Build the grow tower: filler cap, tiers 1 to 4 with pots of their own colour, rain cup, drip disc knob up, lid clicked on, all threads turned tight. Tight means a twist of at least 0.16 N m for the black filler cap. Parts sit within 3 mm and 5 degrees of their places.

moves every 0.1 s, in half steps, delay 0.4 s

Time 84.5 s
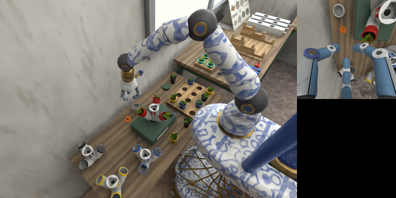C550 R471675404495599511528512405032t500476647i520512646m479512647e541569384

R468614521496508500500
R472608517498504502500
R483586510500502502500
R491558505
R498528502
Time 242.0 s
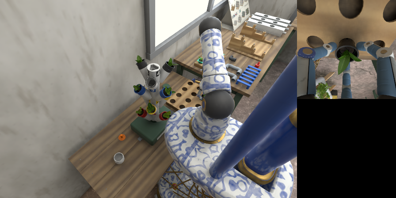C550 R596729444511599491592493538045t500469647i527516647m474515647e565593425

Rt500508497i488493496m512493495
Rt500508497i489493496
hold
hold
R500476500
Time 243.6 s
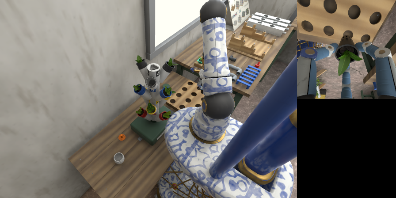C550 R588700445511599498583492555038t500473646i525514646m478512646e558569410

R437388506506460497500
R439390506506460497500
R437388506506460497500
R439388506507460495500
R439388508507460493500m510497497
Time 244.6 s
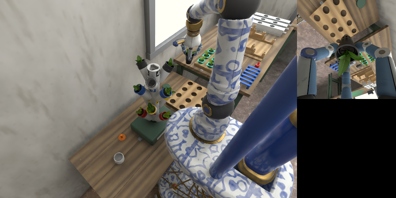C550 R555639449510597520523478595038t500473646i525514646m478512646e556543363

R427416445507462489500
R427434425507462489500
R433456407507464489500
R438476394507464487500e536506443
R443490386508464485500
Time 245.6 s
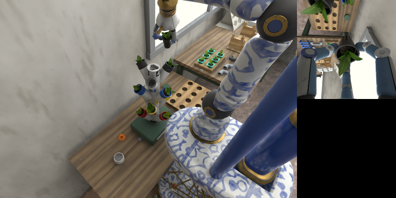C550 R519600421510591541450468581038t500473646i526514647m478513646e570543337

R451512385506466480500
R454516395504470482500
R467528430503476486500
R485538466501482490500
R495526489
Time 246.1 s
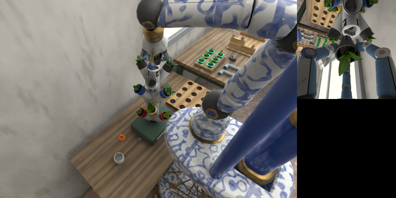C550 R505600389508585551422474556038t500473646i526514647m478513646e577544332

R498510498498498498500
hold
hold
R501518508494500503500
R504538517489498505500i488494495m509497497
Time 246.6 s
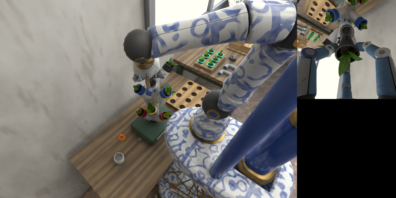C550 R498607373508582556410482539038t500473646i526514647m478513646e574543334

R506548523490498503500
R504548522
R502542520
R502534516
R505526513
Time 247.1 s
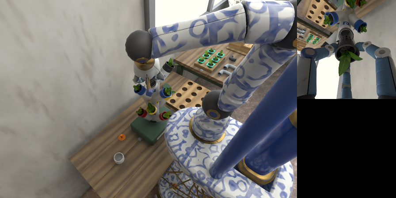C550 R498611375506585553410482539038t500473646i526514646m478513646e574543334

R503520508502500500500
R501514506508500499500
R500510504512500497500
R500506502508500499500
hold
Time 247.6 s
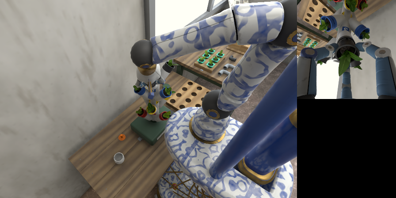C550 R499622380506586551410483540038t500473646i525514646m478513646e572543335

hold
hold
Rt500505498i491495497m506498498
Rt500502499i497498499m502499499
Rt500499500i501500500m499500500
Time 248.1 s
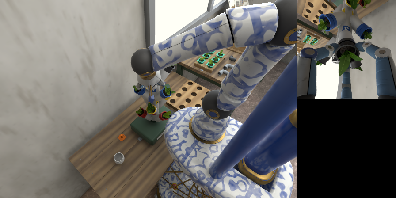C550 R500624381507582556410481538038t500473646i525514646m478513646e570543336

Rt500499500i501501500m499501500
Rt500498500i501501500m499501500
Rt500498500i502501500m498501500
Rt500494500i505503500m494504500
Rm494504500
Rt500496500i502501500m495503500
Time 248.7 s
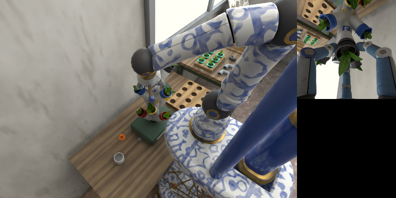C550 R500624381507582556410481538042t500471646i527515647m476513647e570543336

hold
Rt500499500
hold
hold
R499486490
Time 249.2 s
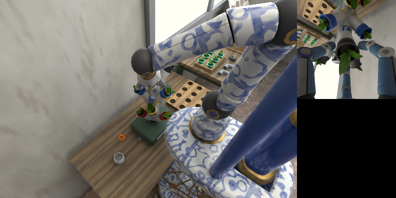C550 R500624381507582556410481538055t500465646i531518647m470517647e570543336

R496470480
R495462473
R495462473500502500500t500497500i503502500m497502500
R489464471498508502500t500491500i507504500m492505500
R477468468495516506500t500490500i508505500m492505500
R452478461491530511500
R428488455489542515500
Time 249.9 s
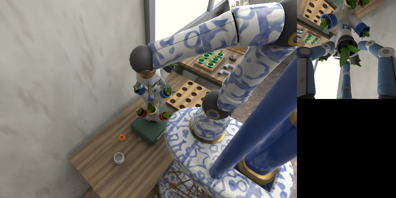C550 R499619377507582556410481538055t500464646i531518647m469518647e572543335

R411504449487548515500
R405522447487550515500
R411550449487550515500
R418574454489548513500
R429592461491544511500
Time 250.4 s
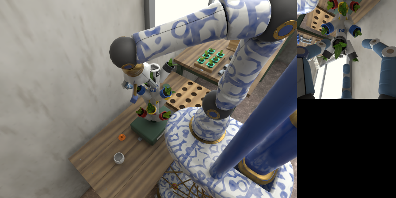C550 R489612367512586549422477558074t500454646i539523647m461523647e561542341

R439602466491542509500
R447610469491538507500
R450612473493534505500
R454614475495530506500
R456614476496528504500
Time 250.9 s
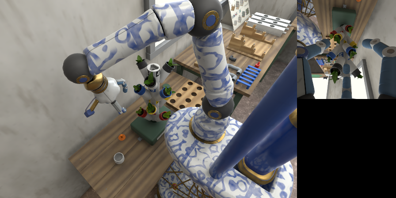C550 R466627354521592533458478588075t500454646i539523647m461523647e529549356

R456614474496524504500
R456616474496522504500
R456614476498518504500e434578496
R456616476498514504500e436586494
R456616474498512502500
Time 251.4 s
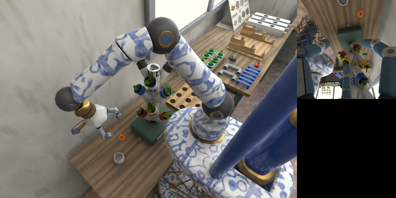C550 R453656346526594521489482598075t500454646i539523647m461523647e506563359

R456616474498510502500
R456616476498508504500
R456616476500506504500
R460614476500504502500
R468606481
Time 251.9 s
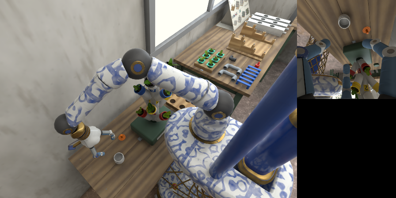C550 R441687339529595514506484598075t500454646i539523647m461523647e487586356

R481586488
R492560495
R498532500
hold
R498500500500500502500
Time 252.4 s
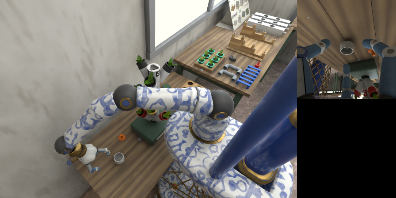C550 R430717333530595512512484598075t500454646i539523647m461523647e477616347

hold
R502500502500500502500
R521498510497500510500e501454534
R544492520492500517500
R569486531488500525500
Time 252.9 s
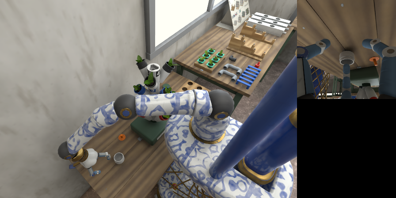C550 R429725332529595512511484598075t500454646i539523647m461523647e477623345

R585488536487500531500t500503500i498498500m502499500
R583498536487500529500t500502500i497498500m503498500
R570512527488498521500t500507499i491495498m509494498
R541534514493500511500t500501500i499500500m501499500
R516548504t500507500i492496499m507496499
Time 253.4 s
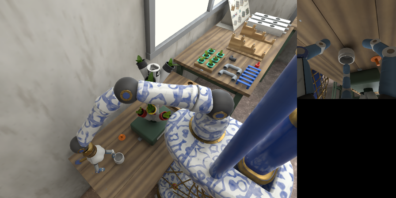C550 R437724336517598507513490599075t500454646i539523647m461523647e480606355

R504548500t500499501i503501501m497502501
R500540500
R500522500
hold
Ri501501500
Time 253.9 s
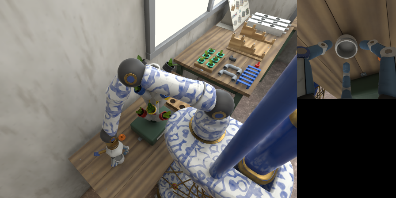C550 R451730342499600500514500599063t500459646i534520646m466519646e484595358

Rt500503500i497499500m503499500
Rt500505500i495498500m504498500
Rt500505500m504497500
Rt500505500i496497500m504497500
Rt500505500i496497500m505497500
Rt500505500i496497500m505498500
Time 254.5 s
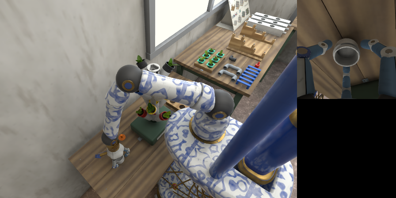C550 R451736342500600500514500599067t500459647i536521647m464521647e482599357

Rt500503499i497498499m503498499
Rt500508497i489494496m511494496
Rt500514495i482490493m518489493
Rt500516495i480489492m520488492
hold
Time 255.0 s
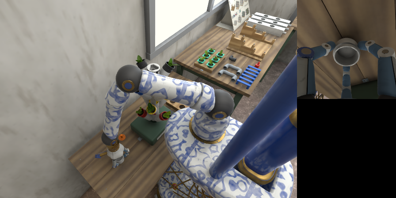C550 R451735342500600500514500599054t500465647i531518647m469518647e482599357

hold
R500478500
R500454500e514466517
R502438502e522452522
R503426506
R507406509500502500500
R511390511500506498500
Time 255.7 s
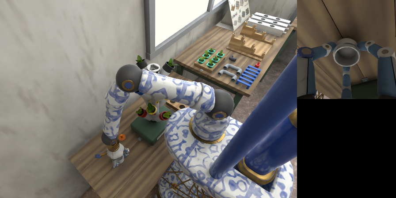C550 R451734342500600500514500599051t500467646i529517646m470517646e482598357

R515382515500506498500
R515382515500504498500e568424529
R514380517500504498500
R514380517500506498500
R514378517500506498500
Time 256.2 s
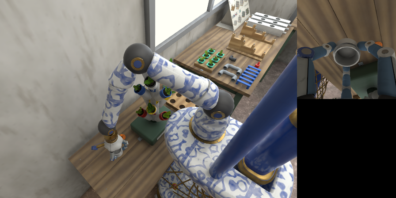C550 R452711343499600500516500599051t500467646i529517646m470517646e492580363

R515378515498506498500
R515380515498506498500e577450497
R514380517500504498500e575456491
R514380517500504498500e572462481
R512378517500506498500e569466475
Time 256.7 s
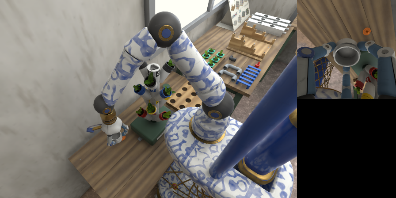C550 R457675348499600501521500598051t500467646i529517646m470517646e517557366

R513378515500506498500
R514378517500506498500
R516378518500506500500
R518380522
R525386531498504498500
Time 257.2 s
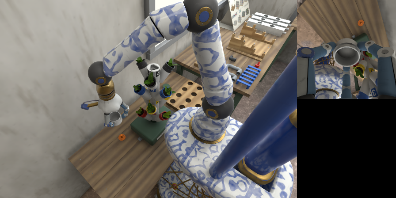C550 R460646352499600500525500597051t500467646i529517646m470517646e533548362

R532390541498506498500
R547402555500506498500
R558420568500506498500
R569442579500506498500
R576464588500506498500
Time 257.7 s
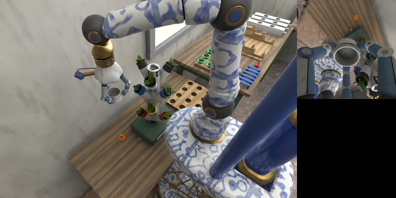C550 R467611359499600500530500595051t500467646i529517646m470517646e549542352

R580482590
R581494592500504498500
R579500592500506498500
R574504586502506498500
R554514562502504498500m520490492
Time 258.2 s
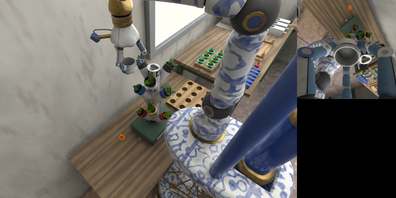C550 R482595376499600500535500594051t500467646i529517646m470517646e557541345

R533520537
R514514517
hold
hold
hold
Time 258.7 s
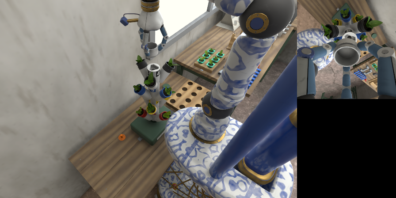C550 R502596397499600500538500592051t500467646i529517646m470517646e561542342

R498524500
R498548502
R500558502
R500554500i480490492
R500544500
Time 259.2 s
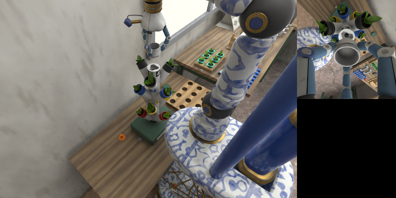C550 R503598400500600501538500592051t500467646i530517646m471517646e561542342

R500534500
R500524500
R500518500i479491493
R500516500
R500516500
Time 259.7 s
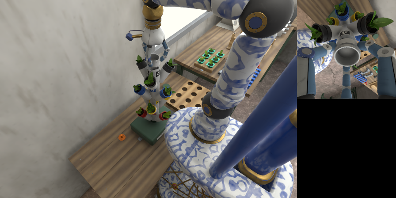C550 R503612400500600500539500592051t500468646i530517646m470517646e561541343

hold
hold
hold
R500500500
hold
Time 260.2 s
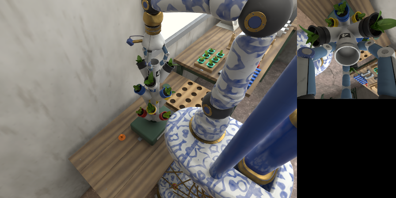C550 R503616400500600501539500592051t500468646i530517646m470516646e561541343

Rt500513496i478491492m521492493
hold
R500500500
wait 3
Rt500509497i485494495m516494495
Rt500503499i495498499m505498499
Rt500499500i501500500m499500500
Rt500499500i501501500m499501500
Rt500498500i501501500m499501500
Rt500498500i501501500m499501500
Rt500493500i504503500m496503500
hold
Ri502501500m498502500
Ri501500500
hold
hold
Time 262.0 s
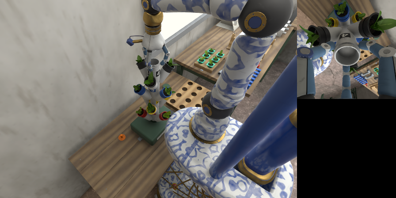C550 R503616400500600501539500592062t500462646i534520646m466519646e561541343

R500486500
R498472500t500502500i498499500m502499500
R492464501t500508500i493496500m507496500
R480462502t500511500i490494500m510494500
R454470502500502500500t500511500i490494500m510494500
R432482499500504500500t500505500i496498500m504498500
